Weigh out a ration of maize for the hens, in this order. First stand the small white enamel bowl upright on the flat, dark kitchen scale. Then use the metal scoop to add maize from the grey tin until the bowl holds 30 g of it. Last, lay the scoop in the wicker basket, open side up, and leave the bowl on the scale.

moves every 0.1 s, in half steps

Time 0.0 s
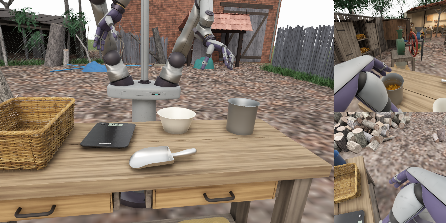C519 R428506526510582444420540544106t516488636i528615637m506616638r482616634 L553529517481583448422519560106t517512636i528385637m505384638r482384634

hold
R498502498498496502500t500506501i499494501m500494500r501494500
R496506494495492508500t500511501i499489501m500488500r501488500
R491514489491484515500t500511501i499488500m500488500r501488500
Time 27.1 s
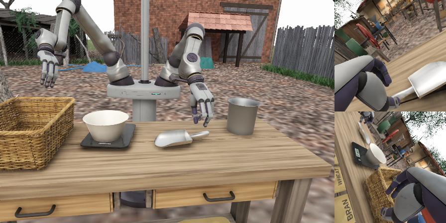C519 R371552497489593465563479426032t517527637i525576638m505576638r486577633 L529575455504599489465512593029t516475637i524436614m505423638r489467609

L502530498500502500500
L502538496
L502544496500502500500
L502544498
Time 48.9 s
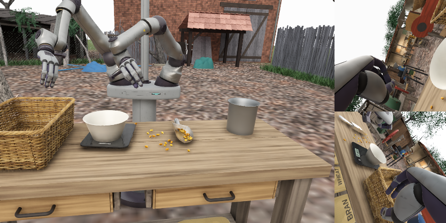C519 R371552497489593465563479426032t517527637i525576638m506576638r486577633 L470545465557562445515558580000t523440628i524435613m505439636r489463613

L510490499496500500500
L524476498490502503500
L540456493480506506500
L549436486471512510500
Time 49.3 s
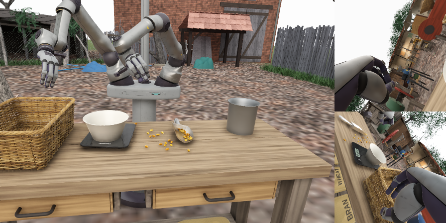C519 R371552497489593465563479426032t517527637i525576638m505576638r486577633 L475539464554558439515564575000t523440628i524435613m505439636r489463613

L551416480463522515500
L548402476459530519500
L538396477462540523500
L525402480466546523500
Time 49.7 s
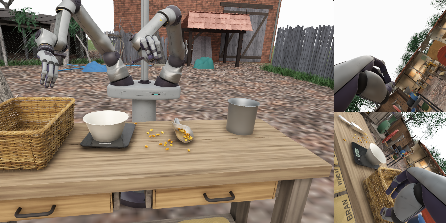C519 R371552497489593465563479426032t517527637i525576638m505576638r486577633 L485515458526542413518587547000t523440628i524435613m505439636r489463613

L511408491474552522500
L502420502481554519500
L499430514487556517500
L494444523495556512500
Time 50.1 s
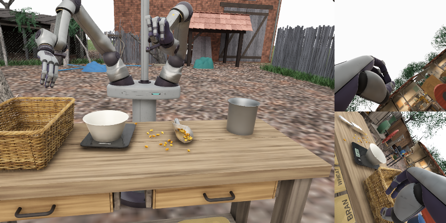C519 R371552497489593465563479426032t517527637i525576638m505576638r486577633 L483498459484531406521594528000t523440628i524435613m506439636r489463613

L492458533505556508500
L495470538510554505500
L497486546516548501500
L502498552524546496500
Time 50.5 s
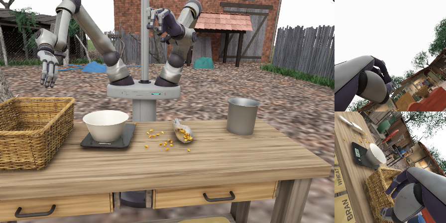C519 R371552497489593465563479426032t517527637i525576638m505576638r486577633 L481493469450539423529592528000t523440628i524435613m506439636r489463613

L508510554529542492500
L516524555533536487500
L524534554535526483500
L534542556539520481500
